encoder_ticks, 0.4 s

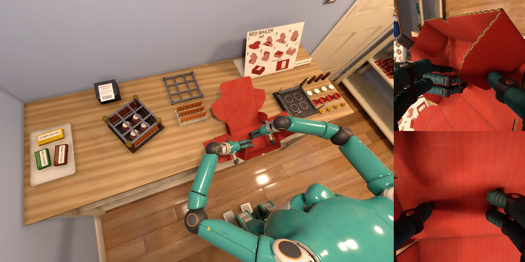R joints 72 32 -60 87 61 -88 -26, 516 -55 21, 18 3 -98, -2 100 3, 59, tips 0 -39 145, 12 38 146, -12 37 146. L joints 47 53 -39 95 115 -62 -66, 451 83 88, -5 -86 -51, 4 51 -86, 61, tips 0 40 146, 12 -37 147, -12 -38 147. Torso joints 482. Base. Camera 274 500 974, 35 -21 -91, -34 -94 8
2869,2414,1363,3041,2744,1047,1752,59,0,-39,145,12,38,146,-12,37,146,2577,2646,1609,3129,3362,1347,1294,61,0,40,146,12,-37,147,-12,-38,147,482,0,0,2048

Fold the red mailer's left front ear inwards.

2868,2403,1350,3030,2732,1047,1756,65,0,-39,145,12,47,148,-12,38,146,2584,2632,1586,3140,3351,1363,1302,59,0,39,146,12,-38,146,-12,-38,147,482,0,0,2048
